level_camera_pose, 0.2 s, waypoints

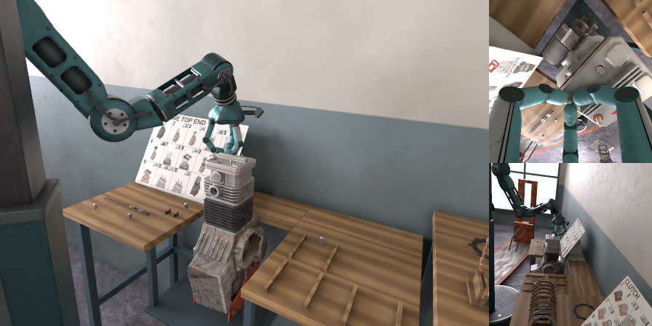R -42 259 845, 1 100 -1, -34 0 -94, 10, tips 0 -14 137, 11 6 136, -11 7 136. Base. Camera 485, 1 32 95, 100 -4 0
R490565461501600499466500406010t500500500i500500500m500500500 B500500500

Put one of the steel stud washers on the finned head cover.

R490565461500600500466500406007t500501499i498499499m502499500
